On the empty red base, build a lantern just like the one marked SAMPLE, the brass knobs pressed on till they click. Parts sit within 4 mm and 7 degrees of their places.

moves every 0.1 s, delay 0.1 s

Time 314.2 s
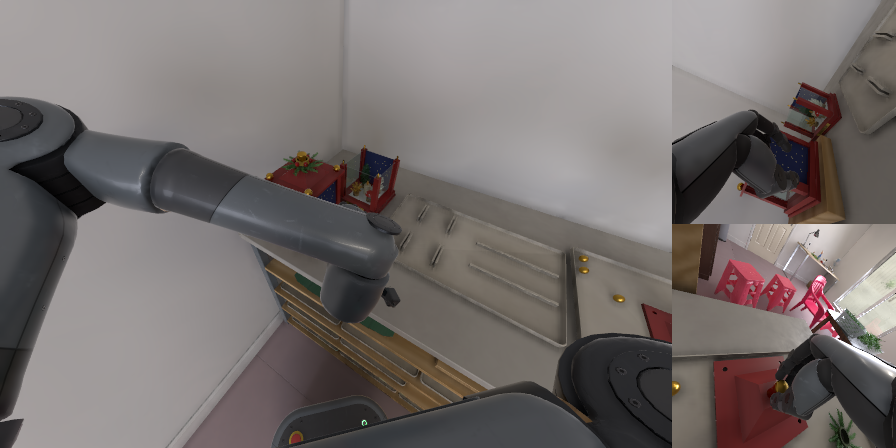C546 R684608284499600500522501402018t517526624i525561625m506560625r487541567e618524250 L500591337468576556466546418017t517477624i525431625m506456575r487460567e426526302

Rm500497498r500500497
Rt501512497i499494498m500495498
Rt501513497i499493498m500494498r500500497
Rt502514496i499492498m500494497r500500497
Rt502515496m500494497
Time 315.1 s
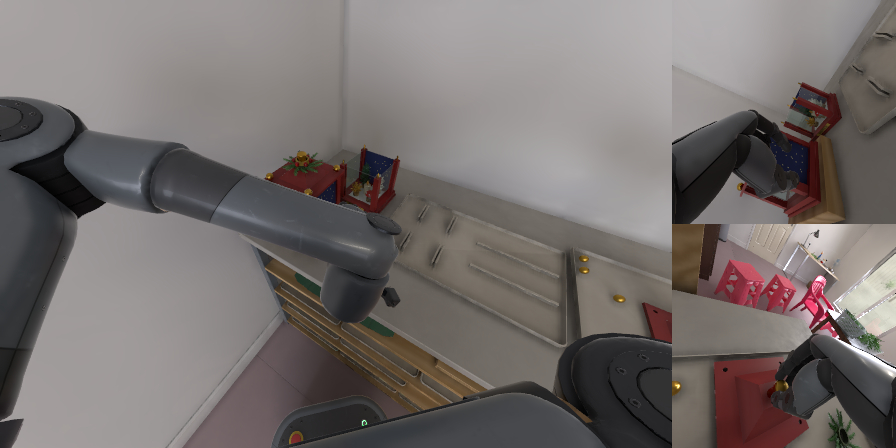C546 R684607284499600500522501402014t517529623i525560625m506560624r487541560e618524250 L500591337468576556466546418017t517477624i525431625m506456575r487460567e426526301

R491468507500487500500i499492497e496496478
R482472514500483500500t502517495i499490497m500493497
R474479522500481500500t502519494i499489496m500492497r500501499
R468485527500481500500t502520493m500491496r500501499
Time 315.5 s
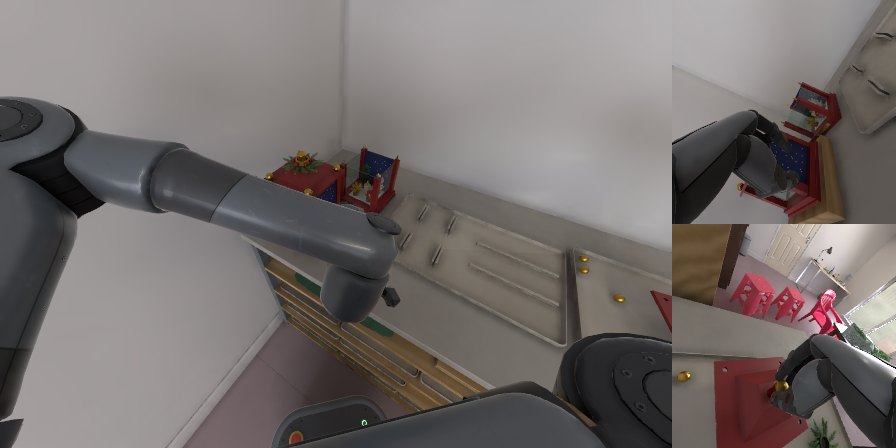C546 R679595288499600501538501408014t517529623i525559625m506560624r487542557e616522241 L500591337468576556466546418017t517477624i525431625m506456575r487460567e426526302

R465489530500481500500t502521493i499488495
R464490530500481500500i499488496
R464489530500481500500
R464489530500481500500e501503500
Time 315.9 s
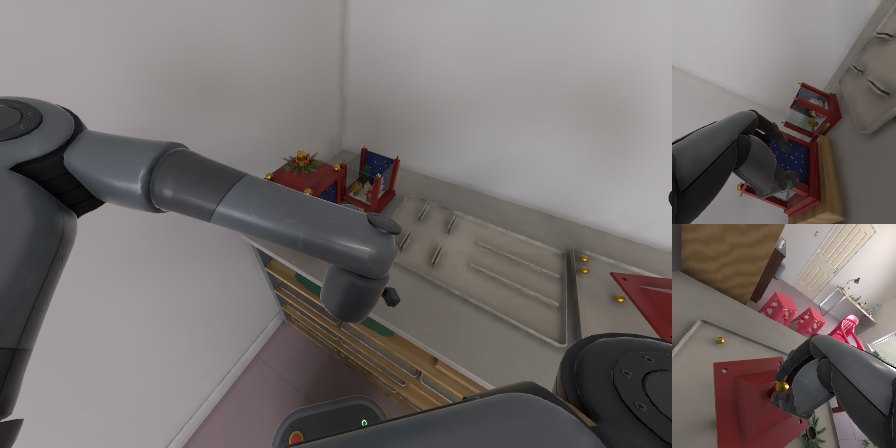C546 R665589301500600500563500423014t516530623i525559625m506560624r486543556e615520237 L500591337468576556466546418017t517477624i525431625m506456575r487460567e426526301

R464489530500481501500
R464489530500481501500
R465489530500481500500
R464489530500481500500
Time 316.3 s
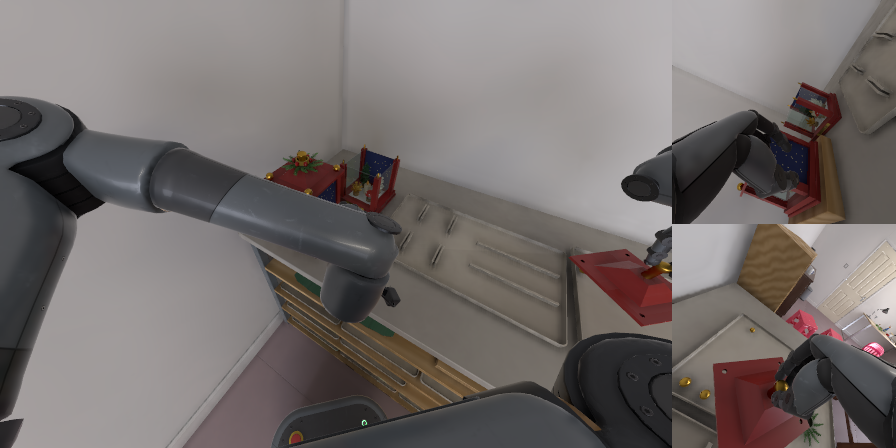C546 R649584314500600500583500444014t516530623i525559625m506560624r486543556e615520238 L500591337468576556466546418017t517477624i525431625m506456575r487460567e426526301

R464489530500481501500
R464489530500481501500
R464489530500481501500
R465489530500481500500
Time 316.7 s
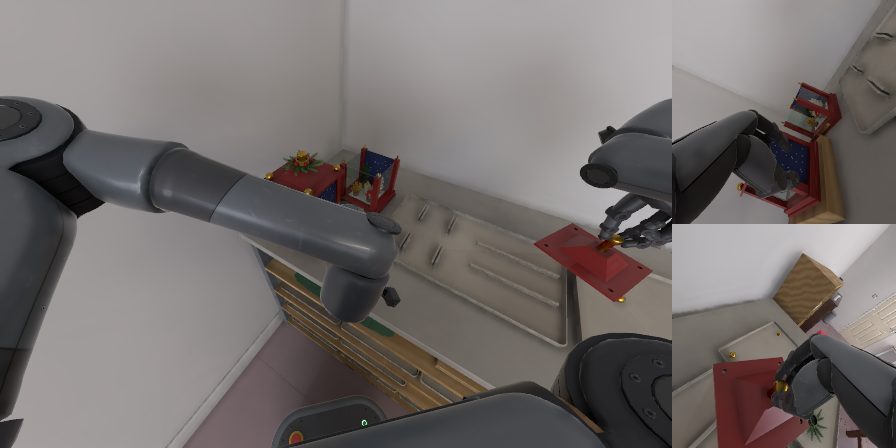C546 R634580327500600499595500470014t516530623i525559625m506560624r486543556e616521244 L500591337468576556466546418017t517477624i525431625m506456575r487460567e426526301

R465489530500481500500
R464489530500481501500
R464489530500481501500
R465489530501481500500
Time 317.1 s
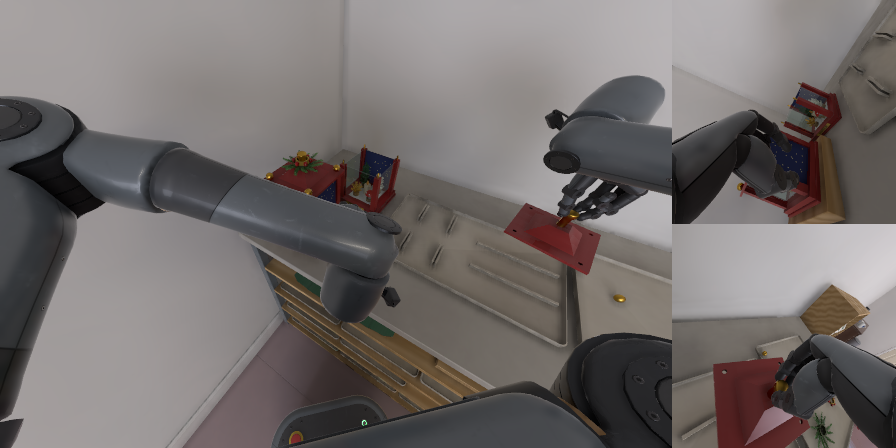C546 R618575340500600499600500499014t516530623i525559625m506560624r486543556e617522252 L500591337468576556466546418017t517477624i525431625m506456575r487460567e426526301

R465489530501481500500
R464489530500481501500
R464489530500481501500t504521493i499488495
R465489530500481500500
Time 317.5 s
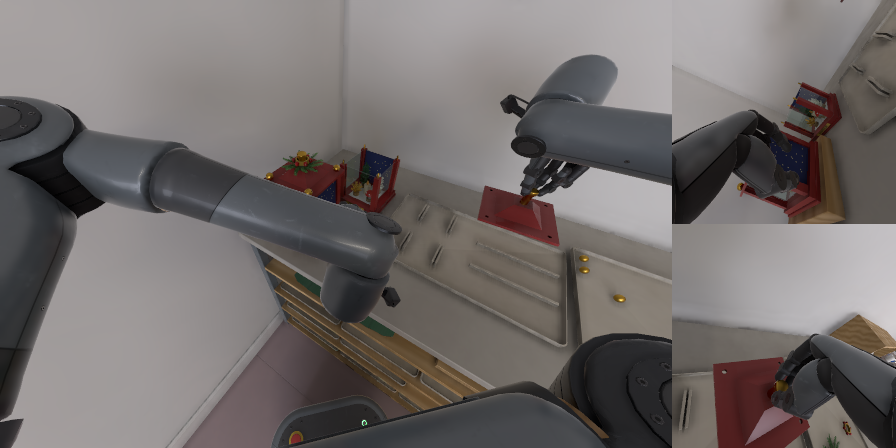C546 R602571354500600499596501527014t516530623i525559625m506560624r486543556e617523263 L500591337468576556466546418017t517477624i525431625m506456575r487460567e426526301

R464489530501481500500
R464490530501481500500
R464490529500481500500
R463491528500481501500e490499525
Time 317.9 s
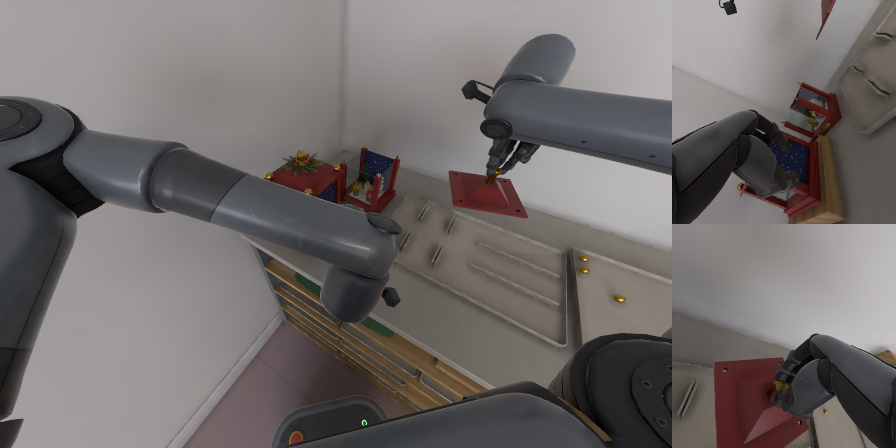C546 R587567367500600499584500554013t517530623i525559625m506560624r486543556e614525276 L500591337468576556466546418017t517477624i525431625m506456575r487460567e426526301

R462491528501481501500
R462491528501481500500
R462493527500481500500
R462494527500481501500
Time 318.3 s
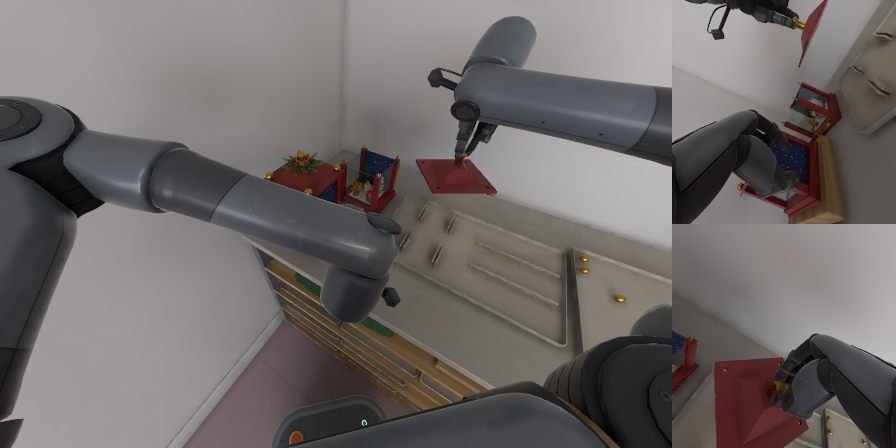C546 R570563379501600499566501576013t517530623i525559625m506560624r486543556e609525288 L500591337468576556466546418017t517477624i525431625m506456575r487460567e426526302

R461494526501481501500i499487495m500492497
R460494525501481501500
R460494525501481500500
R460495525501481500500
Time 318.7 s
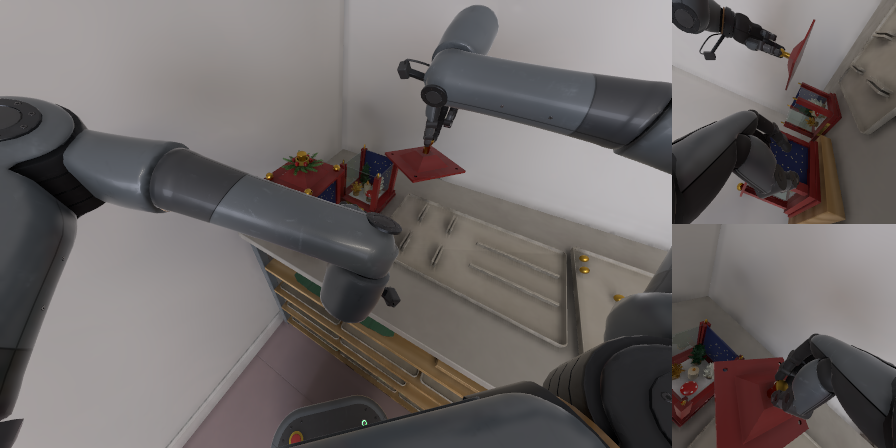C546 R553561391501600498541501591013t517530623i525559625m506560624r486543556e602527299 L500591337468576556466546418017t517477624i525431625m506456575r487460567e426526301

R460496525501481501500e477500522
R460496525501481501500e475500521
R460497524501481501500e473502521
R465504521500481500500
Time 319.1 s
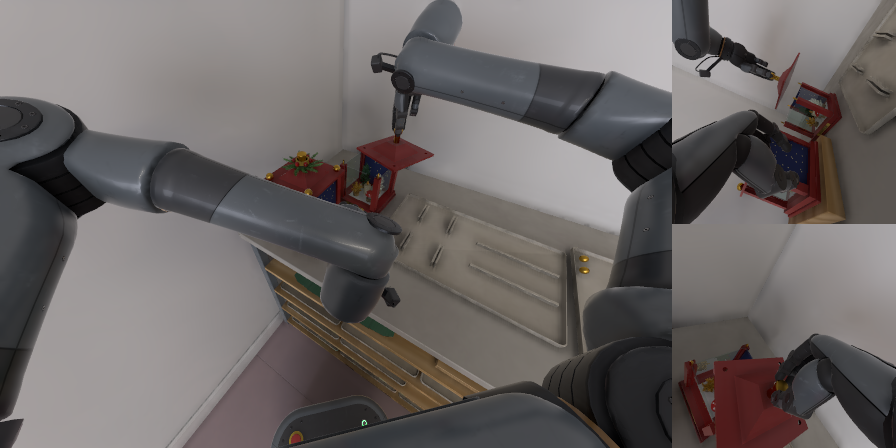C546 R536559402501600499513501599013t517530623i525559625m506560625r486543556e591527309 L500591337468576556466546418017t517477624i525431625m506456575r487460567e426526301

R473510516500482500500
R486515509501487501500
R496517503501492501500
R501511500
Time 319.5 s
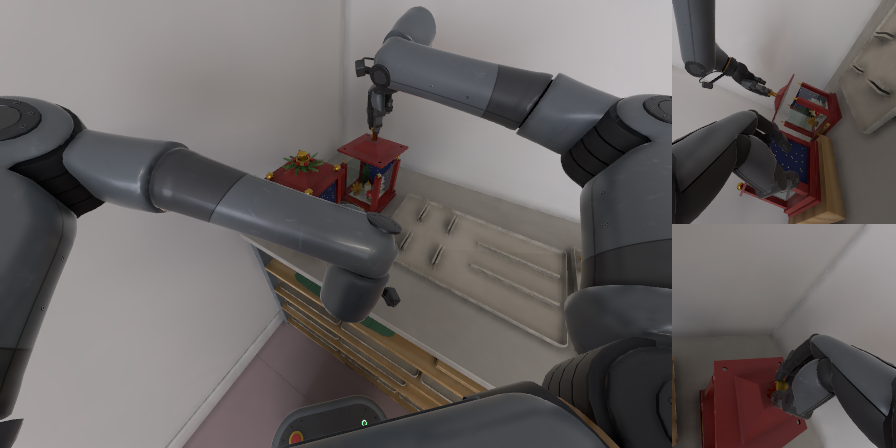C546 R524563409501600499488501599013t517530623i525559625m506560625r486543556e584530315 L500591337468576556466546418017t517477624i525431625m506456575r487460567e426526301

hold
hold
R499499499
hold
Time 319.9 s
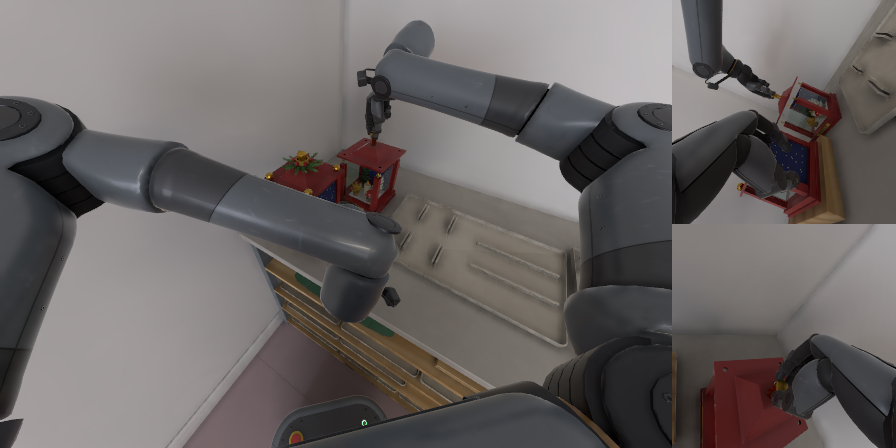C546 R524566410501600499485501599013t517530623i525559625m506560625r486543556e584531315 L500591337468576556466546418017t517477624i525431625m506456575r487460567e426526301

hold
R499501498501499500500
R498503496503499500500
R499502497
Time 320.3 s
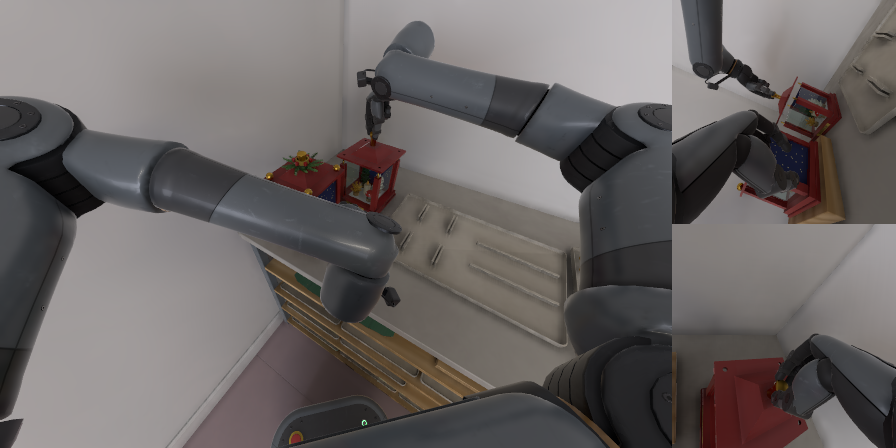C546 R523567409501600500484500599013t517530623i525559625m506560625r486543556e584532315 L500591337468576556466546418017t517477624i525431625m506456575r487460567e426526301

hold
hold
hold
hold
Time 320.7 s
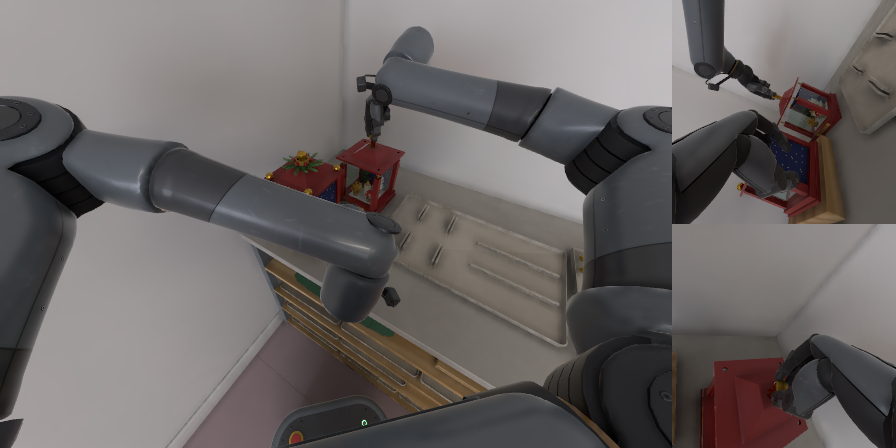C546 R523567409501600502484498599013t517530623i525559625m506560625r486543556e586532314 L500591337468576556466546418017t517477624i525431625m506456575r487460567e426526301

R500501499
R500503499
R501504499500499499500
R501504500
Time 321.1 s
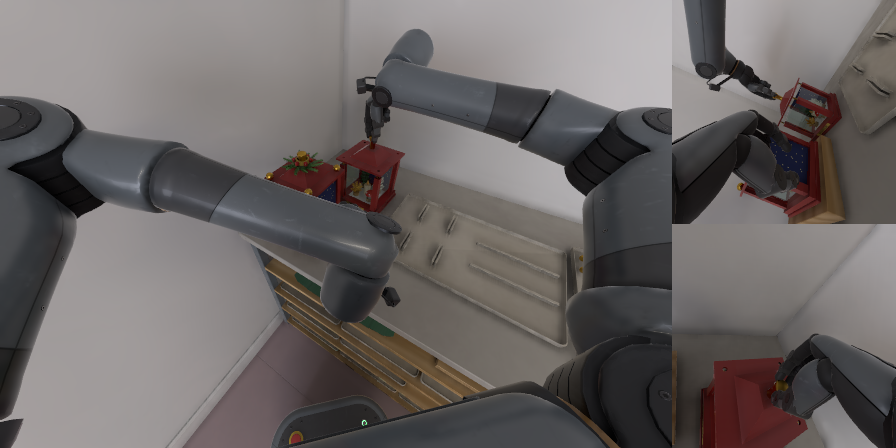C546 R523568409501600502484498599013t517530623i525559625m506560625r486543556e586532314 L500591337468576556466546418017t517477624i525431625m506456575r487460567e426526301

R500506500
R499507499
R499504499
hold
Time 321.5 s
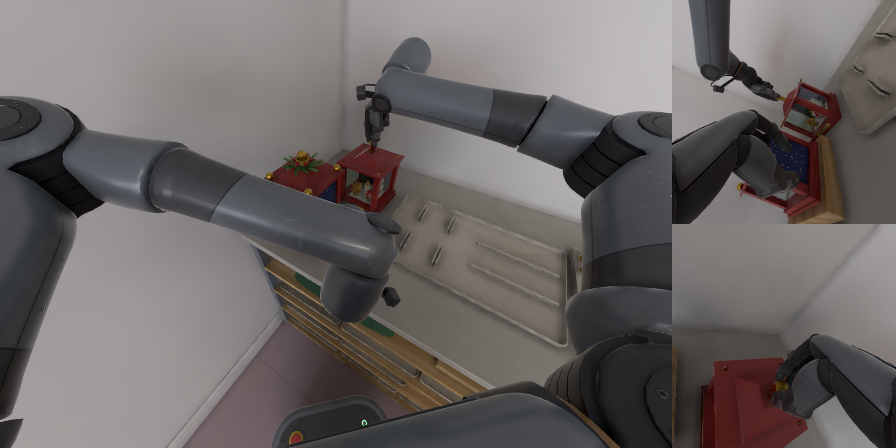C546 R523571409502600502483498599013t517530623i525559625m506560625r486543556e586534314 L500591337468576556466546418017t517477624i525431625m506456575r487460567e426526301

Rt502521494
hold
hold
R500501500t501510497i499493498m500496499
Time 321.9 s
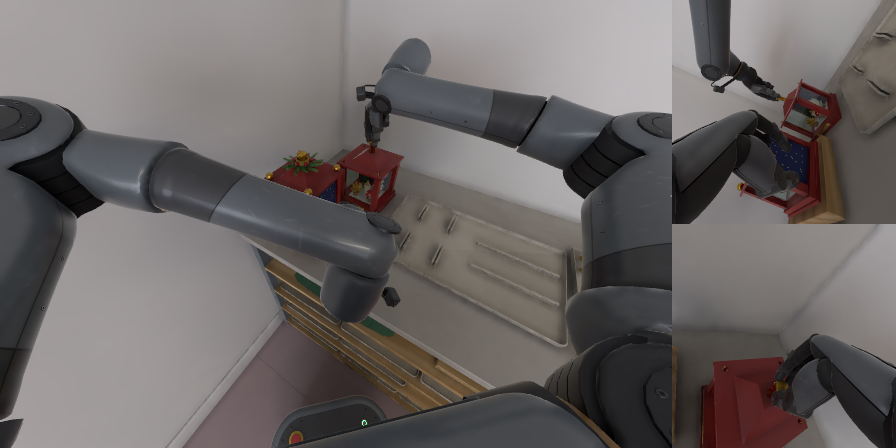C546 R523571409502600502483498599013t516530624i525559625m506560625r486543556e586534314 L500591337468576556466546418017t517477624i525431625m506456575r487460567e426526301

R500502500t501500500i500499500m500499500
Rt500499500i500501500m500501500
R500500499t500499500i500502500m500502500
Rt500499499i500502499m500503499
Rt500498499i500503499m500503499
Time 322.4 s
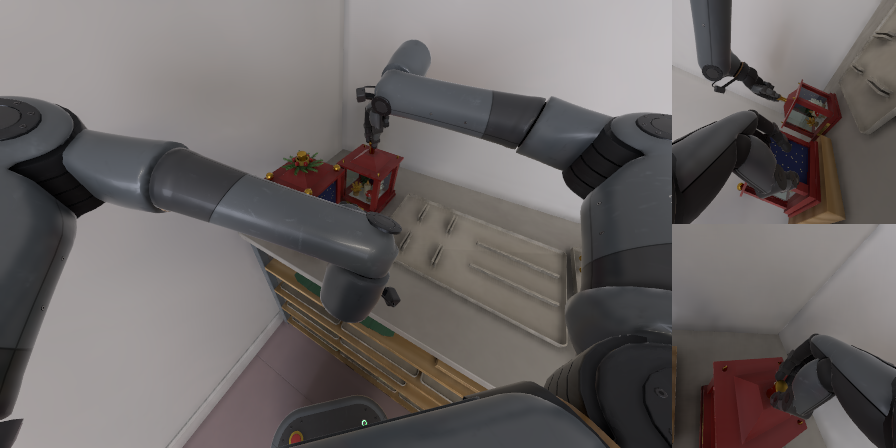C546 R523572409502600502483498599018t517527624i525561625m506562625r486543556e586534314 L500591337468576556466546418017t517477624i525431625m506456575r487460567e426526301

Rt500492500i501511500m500510500r500499504
Rm500509500r500499505
Rt500496500r500499505
Ri500502500r500499505
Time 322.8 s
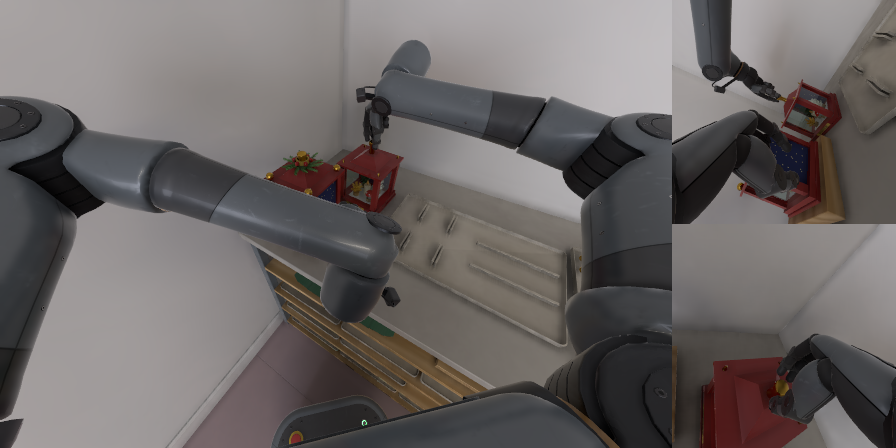C546 R523572409502600502483498599034t517521624i526571625m506571625r487542560e586534314 L500591337468576556466546418017t517477624i525431625m506456575r487460567e426526301

R500498500t500501500r500499505
R500490500r500499504
R501481499500501500500r500500503
R506475495500507500500t500505500i500497500m500498500r500500501e501486496
